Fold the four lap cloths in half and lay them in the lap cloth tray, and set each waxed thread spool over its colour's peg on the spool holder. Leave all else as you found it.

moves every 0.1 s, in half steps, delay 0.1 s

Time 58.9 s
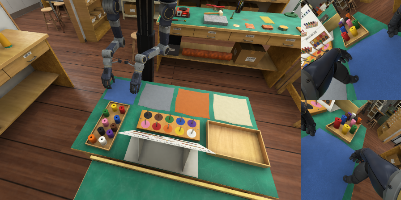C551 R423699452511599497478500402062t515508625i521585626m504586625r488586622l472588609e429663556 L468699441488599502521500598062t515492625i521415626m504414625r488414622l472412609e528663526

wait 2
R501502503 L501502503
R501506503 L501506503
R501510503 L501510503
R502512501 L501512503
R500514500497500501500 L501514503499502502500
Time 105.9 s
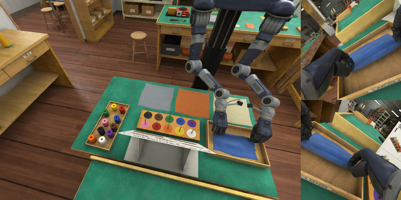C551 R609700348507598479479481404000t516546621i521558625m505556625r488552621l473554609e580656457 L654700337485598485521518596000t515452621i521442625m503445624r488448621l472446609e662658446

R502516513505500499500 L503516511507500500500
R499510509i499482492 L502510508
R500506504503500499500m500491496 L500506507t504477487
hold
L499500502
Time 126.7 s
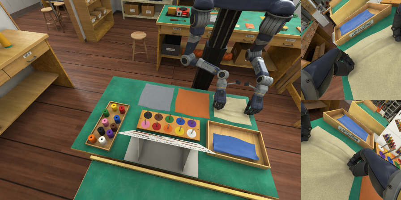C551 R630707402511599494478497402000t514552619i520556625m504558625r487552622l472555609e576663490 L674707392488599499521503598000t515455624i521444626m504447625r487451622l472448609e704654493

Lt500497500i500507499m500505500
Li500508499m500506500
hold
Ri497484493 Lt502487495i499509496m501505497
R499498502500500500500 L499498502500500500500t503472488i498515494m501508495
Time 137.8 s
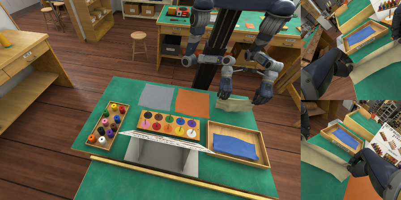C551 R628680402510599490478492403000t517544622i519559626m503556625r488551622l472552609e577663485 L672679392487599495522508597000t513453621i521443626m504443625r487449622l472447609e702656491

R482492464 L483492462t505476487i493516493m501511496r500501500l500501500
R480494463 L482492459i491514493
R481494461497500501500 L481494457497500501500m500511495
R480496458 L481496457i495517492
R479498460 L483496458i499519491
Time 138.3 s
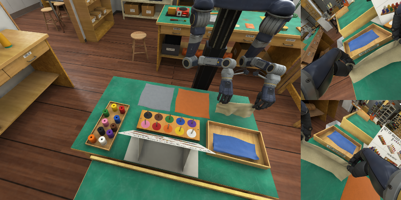C551 R623677389509599488479490403000t518544622i520559626m503556625r488551622l472552609e579662477 L667677379486599493522510597000t510450620i520445625m502442626r487450622l472448609e687662476

R478500462 L485498459498500499500
R478502462 L485500459
R480502463 L483502458i495518492
R481504468 L484504463m502512494
R485504475 L488504472i493517492
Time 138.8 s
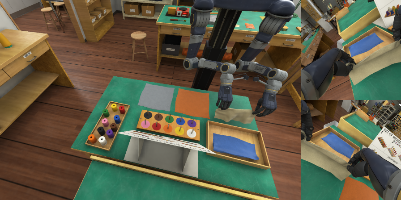C551 R617678378509599488479490403000t518544622i520559626m503556625r488551622l472552609e579661471 L662677367486599493522510597000t514450620i528447625m503442626r487450622l472448609e674663464

R489502482 L492502482i491514493
R493502489 L495500488m501512494
hold
R497500501 L500500500i495517492
Li496518492
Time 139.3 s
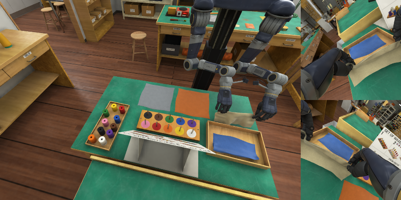C551 R616678374509599488479490403000t518544622i520559626m503556625r488551622l472552609e579660469 L660678362486599493522510597000t512449620i524446625m503442626r487450622l472448609e671662461

hold
L502498504
Lt510479488
Li501520491
hold
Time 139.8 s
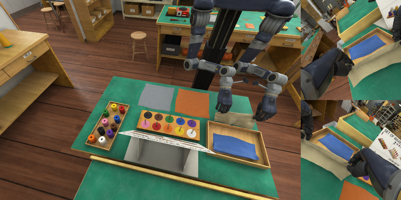C551 R616678374509599488479490403000t518544622i520559626m503556625r488551622l472552609e579660469 L659678362486599492522511597000t508449619i518445626m502440627r487450622l472448609e671662461

Ri500477490
hold
hold
hold
hold
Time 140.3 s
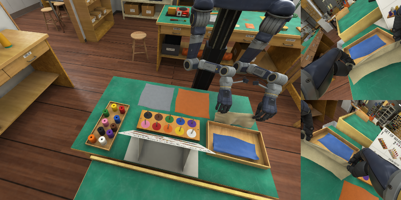C551 R616678374509599488479490403000t518544622i520559626m503556625r488551622l472552609e579660469 L659678362486599492522511597000t510449620i523446626m503440627r487450622l472448609e671662461

hold
hold
hold
hold
hold
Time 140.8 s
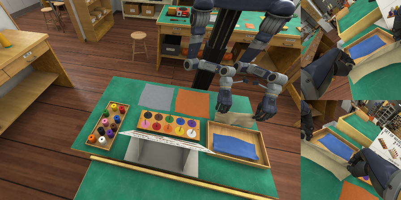C551 R616678374509599488479490403000t518544622i520559626m503556625r488551622l472552609e579660469 L659678362486599492522511597000t510449620i523446626m503440627r487450622l472448609e671662461

hold
hold
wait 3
R498504499 L500502500
R497506494 L499506495
R498508487 L495508488
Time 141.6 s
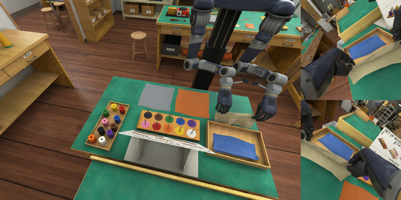C551 R615679373509599488479490403000t518544622i520559626m503556625r488551622l472552609e579660469 L659679361486599493522510597000t510449620i523446626m503440627r487450622l472448609e671662461

R497510482 L492510482e480496486
R495510476 L491510476e474494480
R494510471 L490508473
R493506468 L493504468
R493504468 L493504468
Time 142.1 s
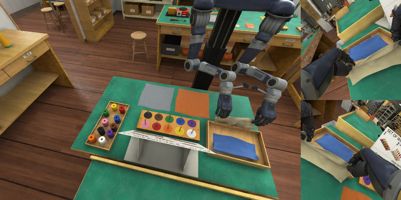C551 R614682365509599488479490403000t518544622i520559626m503556625r488551622l472552609e580659463 L657682354486599493522510597000t510449620i523446625m503440627r487450622l472448609e665660455

R493504468498500499500 L493504468
R492506470 L493504468
R491504467 L493502468
R491504467 L491502467
R492504470 L493504468
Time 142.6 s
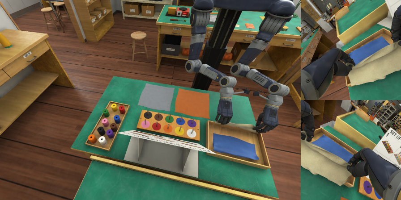C551 R612683356509599487479490403000t518544622i520559626m503556625r488551622l472552609e580657458 L655683345486599493522510597000t510449620i523446625m503440627r487450622l472448609e661658448

R490504469 L492506470
R491506467 L493506468
R493508468500500500500 L493506468500500500500
R492508470503500499500 L493508468
R492510470 L492510470501500498500
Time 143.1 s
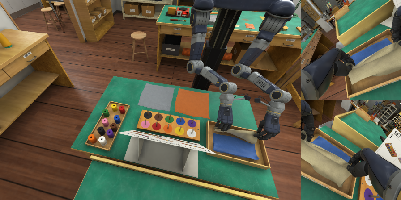C551 R610686347509599488479491403000t518544622i520559626m503556625r488551622l472552609e580653451 L653685335486599493522510597000t510449620i523446625m503440627r487450622l472448609e657654440

R491514472 L494512471503500499500
R493516473501500498500 L493516473503500499500
R494516474503502499500 L493518475
R493520475504502500500 L495520476503500499500
R494522478503500499500 L495520476503500499500
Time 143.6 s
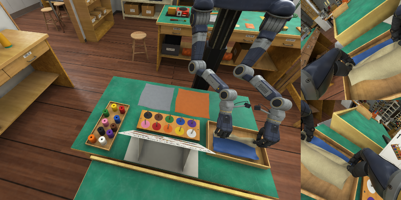C551 R608691338510599491478493403000t518544622i520559626m503556625r488551622l472552609e581648444 L651690327487599496522507597000t510449620i523446625m503440627r487450622l472448609e656650432

R494522478503500499500 L495522476503500499500
R494524478505500499500 L494524478505500499500
R493524480 L494522478505498499500
R496520484503500499500 L496520484
R495516488503500499500 L497516489503500499500
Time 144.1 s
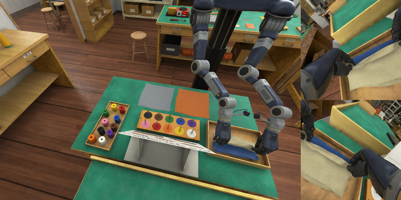C551 R607698332511599495478498402000t518544622i520559626m503556625r488551622l472552609e583642436 L649697320488599501522502598000t510449620i523446625m503440627r487450622l472448609e657644423

R497510494503500499500 L500510493
R497506498 L499506497501500498500
hold
R499498502 L499498502
hold
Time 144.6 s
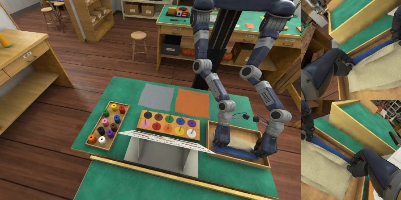C551 R606700330511599497478500402000t518544622i520559626m503556625r488551622l472552609e584638433 L649700319489599502522500598000t510449620i523446625m503440627r487450622l472448609e658642420

hold
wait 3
Rt502527486 L499500502497500501500t508479488i497518491
R497500501497500501500t500519491i500483493m501495497r500502500l500503500 L500500500t507487493i497513494m501511494r500498500l500498500
R498500499495500501500t498500499i501495498m501502500r500508500l501507500 L500500500496500502500t506506502i499500499m501502497r500493500l499492501
R498500499495500501500t497491502i501500499m501503501l500508500 L501498498495500501500t507515505i502497500m502502498r500493500l500493500
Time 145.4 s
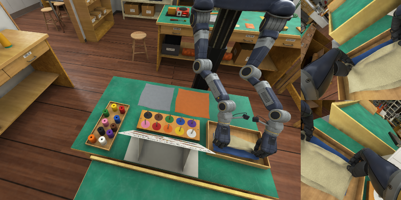C551 R606701329511599495478498402000t518544622i520559626m504557625r488553621l472555609e584638433 L649700318488599500522502598000t509450619i521445625m503439627r487448622l472446609e658642420

R498498499496500500500t497482502i501509499m500511500r500514500l501509500 L501498498496500500500t507526505i500487500m501493498r500483501l500487500
R497498501496500500500t497487502i501505499m500505500r500505500l500506500 L498496499496500500500t507519504i500493500m501499499r500494500l501495500
R498496499t499486501i500511500m500510500r500510500l499512500 L498496499497500501500t502516501i500489500m500491500r500490499l500491500
R500494500t500496500i500503500m500502500r500504500l500506500 L497496501t499503500i500498500m500498500r500498499l500496500
R500492500t500494500i500507500m500507500r500508500l500509500 L498494499t498506500i500493500m500492500r500491500l500491500
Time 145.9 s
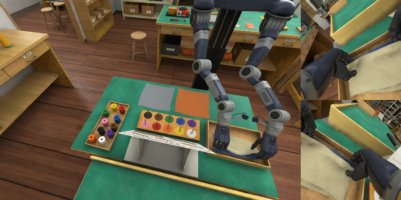C551 R606700328511599492478495403026t515526624i521567625m504567625r488566622l472568609e584639433 L649700317488599497522505597026t516475625i521433625m504434625r487435622l472434609e658643421

R499492502t500498500i500502500m500503500r500504500l500503500 L498492499t499501500i500498500m500497500r500496500l500495500
R499488502t500494500i500506500m500506500r500506500l500506500 L499488502t500505500i500494500m500494500r500493500l500492500
R500482504t500496500i500503500m500503500 L500482504t500502500i500497500m500497500r500497500l500497500
R500476504t501495500i500505500m500505500r500505500l500505500 L499478506t500505500i500494500m500495500r500495500l500495500e489496498
R499474506 L500472507t500503500i500497500m500497500r500498500
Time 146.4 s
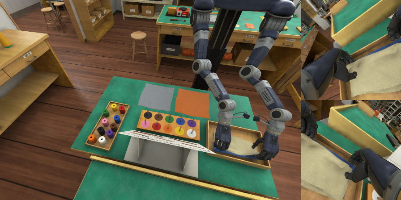C551 R606697328511599492478495403039t515520624i521574625m504574625r488575622l472576609e583639434 L649696317488599497522505597038t515479625i521426625m504426625r487426622l472424609e657642420

R499470509t500496500i500504500m500504500r500503500l500504500 L499468509t500505500i500496500m500496500r500496500l500495500
R502466513r500502500 L503468511
R504468514t500498500 L502470513
R504474514 L501474514
R501486510 L501484510
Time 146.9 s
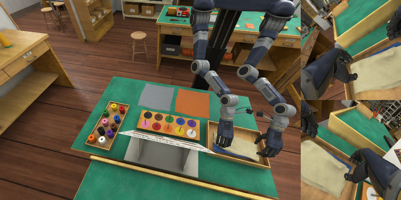C551 R607689331511599492478495403047t515516624i521578625m504578625r488578622l472580609e582642436 L649688319488599497522505597046t515484625i521423625m504423625r487422622l472419609e655643423

hold
R499498502
hold
R500496504 L500498504
R499494513 L499494513
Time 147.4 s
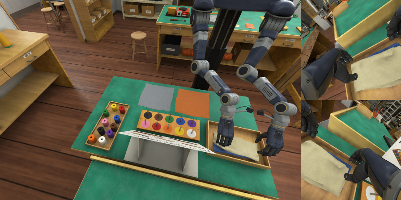C551 R607688331511599492478495403047t515516624i521578625m504578625r488578622l472580609e582642436 L649688320488599497522505597046t515484625i521423625m504423625r487422622l472419609e655643423

R499490522 L499490525
R499484537 L499484537
R497480549 L498480547
R494480561503500499500 L494478559502500501500
R493480568 L491480567503500499500
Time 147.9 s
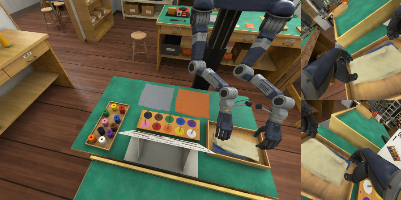C551 R606684342511599493478495403047t515516624i521578625m504578625r488578622l472580609e580649445 L649684330487599497521505598046t515484625i521423625m504423625r487422622l472419609e654649432

R490486568 L489486570503500499500
R487494566503500499500 L488494569e502522552
R484498567504500500500 L485498570504500500500
R480500570 L480500570
R476502569 L478502570
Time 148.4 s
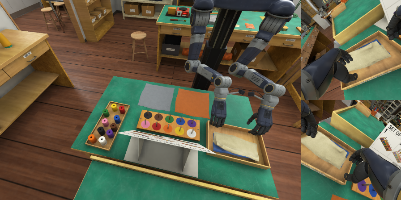C551 R602682361511599494478497403047t515516624i521578625m504578625r488578622l472580609e578658460 L645682349488599499521503598046t515484625i521423625m504423625r487422622l472419609e657657448

R474500568503500499500 L475502571503502499500
R471500566 L473500570
R469502565503498499500 L471500566503500499500
R467502564 L469502565
R466502563503500499500 L469504565503500499500
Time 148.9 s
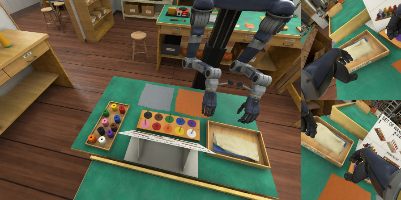C551 R595683377512599496478498402047t515516624i521578625m504578625r488578622l472580609e577662474 L638682367489599501522502598046t515484625i521423625m504423625r487422622l472419609e665661460

R467502562 L468504563504500500500
R466504559504500500500 L465504561
R461508559 L463506560
R457510558 L460510558503500499500
R455514557503500499500 L458514557
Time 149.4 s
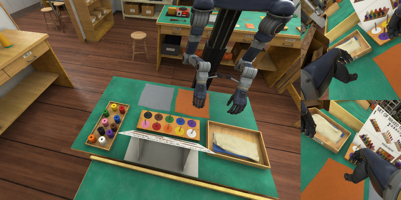C551 R583684396512599498478501402047t515516624i521578625m504578625r488578622l472580609e579663495 L627684385489599503521500598046t515484625i521423625m504423625r487422622l472419609e680663469

R453518556 L456518556503502499500
R454522555503500499500 L455522553504502500500
R454524552 L455524553
R456526548504500500500 L457526549503500499500
R457530547 L459530546503500499500
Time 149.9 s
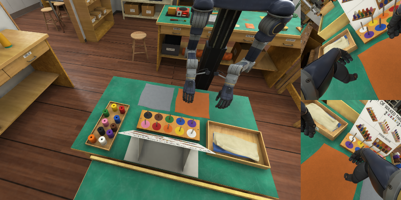C551 R571690409513599500478503402047t515516624i521578625m504578625r488578622l472580609e584661507 L616690399489599505522497598046t515484625i521423625m504423625r487422622l472419609e685663469

R458534545 L459534546503500499500
R461540542503500499500 L461540542503500499500
R472552532e520494514 L470550531
R482558519502500501500e515496506 L483556518503500499500
R492540509502500501500 L493542508
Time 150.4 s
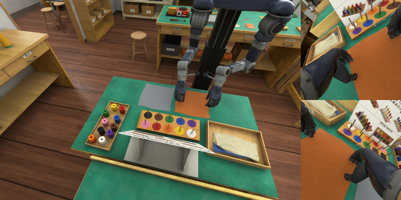C551 R561704420513599503479506403047t515516624i521578625m504578625r488578622l472580609e590658514 L606703409491599508522494597046t515484625i521423625m504423625r487422622l472419609e685663469

R501520503 L498520503
R502510501 L501508503
R501506503 L502506501
R501504503 L502506501
R501506503 L502504501
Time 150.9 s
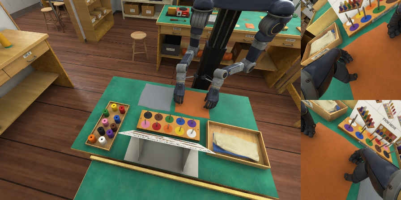C551 R561707420513599503479506402047t515516624i521578625m504578625r488578622l472580609e590658514 L605707409490599508522494597046t515484625i521423625m504423625r487422622l472419609e685663469

Rm500500501
hold
Lm500499501
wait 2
R501504505m499501501 L502504504
R502506508 L501504505m499498501
R503506511m499501501 L504504509
R504506514 L504504514
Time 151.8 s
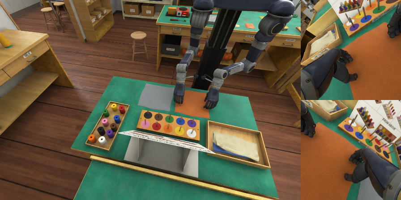C551 R561707420512599502479505402047t515516624i521578625m504578625r488578622l472580609e590657515 L605707409490599507522495598047t515484625i521423625m504422625r487422622l472419609e686663469

R503506518m500499501 L504504516
R506506522 L507504520m500502500
R505508524m500495501 L506506522m500505499
R507508525m500492500 L506506522m500507499
R507508525m500490499 L506506522m500508499
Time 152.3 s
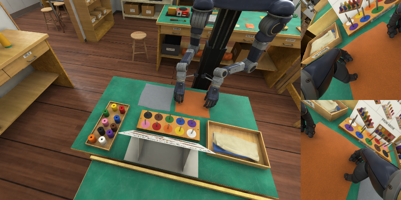C551 R561707423512599501479504402051t515516624i521578625m504585627r488578622l472580609e592655519 L606707413490599507522495598050t515484625i521423625m504417626r487422622l472419609e689663468

R507508525m500488499 L506504522m500508499
R507508525m500488498 L507504520m500508499
R506508522m500489498 L506504517m500507500
R505508519m500490498 L504502516
R504506516m500492499 L503502515
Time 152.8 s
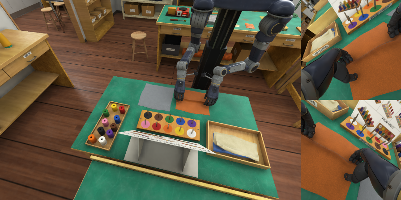C551 R562707428512599502479505402046t515516624i521578625m504577625r488578622l472580609e594653522 L607707417490599507522495598047t515484625i521423625m504423625r487422622l472419609e692663468

R504504514m500494500 L502504513
Rm500496500
R502504508 L502504508
Rm500498500 Lm500503500
Rm500499500
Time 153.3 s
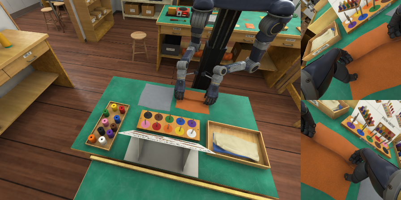C551 R563707429512599502479505402045t515516624i521578625m504574625r488578622l472580609e594653523 L607707419490599507522495598046t515484625i521423625m504423625r487422622l472419609e692662468

Rm500500501
Rt500502500i500499500m500499500r500498500l500498500 Lt500498500i500502500r500502500l500501500
R502504504t500504499r500493500l500493500 L502504504502500501500t500496500m500502500r500506500l500507500
R501502503500500500500t500501500i500500501m500499500r500497500l500498500 L501502503500500500500t500499500i500501500m500501500r500503500l500503500
Rt500503500i500499500m500500501r500496500l500495500 L502502501500500500500t500496500i500502500m500502500r500505500l500506500
R502502501498500499500t501512499i500493500m500497500r500498500 L502502501500500500500t501487498i500507499m500505499r500504500
Rt500504501i500495500r500498500l500498500 L500502500t500496500i500504500m500505500r500501500l501502500
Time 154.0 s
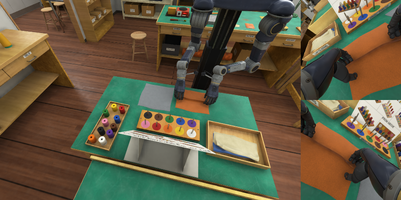C551 R563707429512599502479504402041t515519624i521577625m504574625r488573622l472575609e594653524 L607707419490599507522496598041t515481625i521425625m504424625r487427622l472425610e693662468

R502502501t500501500i500499500m500499500r500497500l500498500 L500502500497500501500t500492498i500505499m500504499r500503500l501503500
R502502501500500500500t500508498i500495499m500495500r500495500l500496500 L500502500t499503501i500499501m500501500r500501500l500501500
R502502501497500501500t499502500i500495500m500496501r500497500l500497500 L500502500t499500500i499500500m500501500r500503500l500503500
R502502501i500496500 L500500500497500501500t501492498i500504499m500503499r500502500l500502500
R502504501498500499500t500499500i499500500m500499500r500498500l500497500 L501500498t500497500i500505500m500504500r500503500l500503500
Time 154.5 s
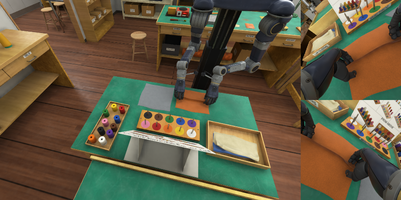C551 R563707429512599500479502402027t515528624i521568625m504571625r488568622l472570609e594652524 L607707418489599505522497598032t515475624i521429625m504427625r487431622l472429610e693662468

R500504500t501512497i500495499m500496499r500496500l500496500 Lt500498501m500504501r500503500l500503500
R502504501500500500500t500504500i500496500m500495500 L501500498497500501500t499501502i500502501m500503501r500504500l500504500
R502502501497500501500l501498500 Lt500499500i500504500m500504500
R502502501t499498502i500497501r500497500l501497500 L500502500t500496500i500505500m500505500r500504500l500504500
R502504501t500501501i500497500m500495500 L501502498m500505500
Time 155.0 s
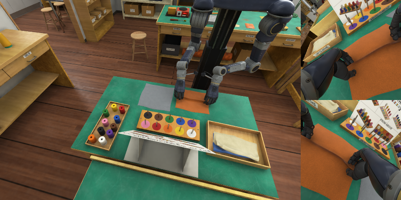C551 R563707428512599498479500402019t515532624i521565625m504568625r488564622l472566609e594652524 L607707417489599503522500598023t515471625i521435625m504431625r487436622l472433610e693662468

R502504501t500503500i500495500m500495500r500496500l500496500 L501500498t500496500i500504500m500505500r500504500l500504500
R502504501t500503500m500498500 L500502500500500500500t500497500i500503500m500506500
R502504501t501509497i500495499m500497499r500496500l500496500 L500502500t500496500i500504500m500506500r500504500l500504500
Rt502520493i499490497m500494498 L500502500m500506500
R502502501t504530486i499485494m500491497 L500502500t501491497i500505498m500504498r500504500l500504500
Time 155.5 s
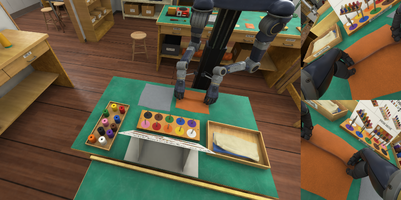C551 R562707427511599497479500402009t516538623i521558625m504565625r488559622l473561609e594653524 L607707416489599502522500598011t515465624i521442626m504437626r487441622l472439610e693662468

Rt503526487i499486494m500491497r500499500l500499500 L500502500t502479492i499512496m501508497r500504500l500504500
R500502500m501491497r500499500l500499500 L500502500t499501500i500500501m500502499r500501500l500502500
Ri499484493r500499500l500498500 Lt499506502i500497501m500503501r500506500l501506500
Rt503524487i500483493r500499500 Lm500502501l501506500
Rm500491497r500499500 Lt500504501m500503501r500506500l500506499
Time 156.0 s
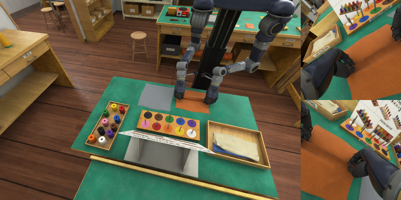C551 R562707427512599497479500402000t516544621i520558625m504562624r488556621l473559609e594653523 L607708416489599503522500598003t515461623i521444626m504442624r487445622l472444610e692662468

Rl500499500 Lm500504500r500505499l500504499
Rt503524487i498482493 Lm500505500
Rr499499501l500499500 Lm500505500
Rt503525487 Lm500505500
Ri498482492m500491496l500499500 Lm500506499
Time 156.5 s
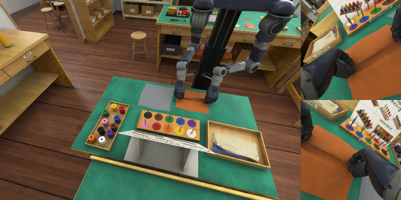C551 R562707427512599497479500402000t516544621i522557625m504561625r488555621l472557609e594653523 L607707416489599502522500598006t515465624i521442625m504446626r487453621l472451609e692662468

Lt501488497i500506498m500504498r501497500l500498500
Lt503476490i499513495m501506496
Ri499481492 Lt504466483i499518492m501508495r500498500
hold
Rm501490496
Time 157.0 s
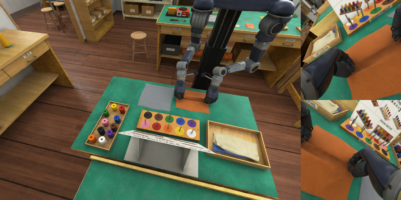C551 R563707427512599497479500402000t516545622i521558625m503561625r487554622l472556609e594653523 L607707416489599503522500598000t516458623i521445624m504449625r487451621l472449609e692662468

R500500504 L500496500r500501500
R500498504 L500494500l500501500
R501494503 L500490500m500509495
R501488503t503526486r500499500l500499500 L499488502
R502484501 L501484503497500501500
R502480501497502501500m501492497 L501480503i498517493
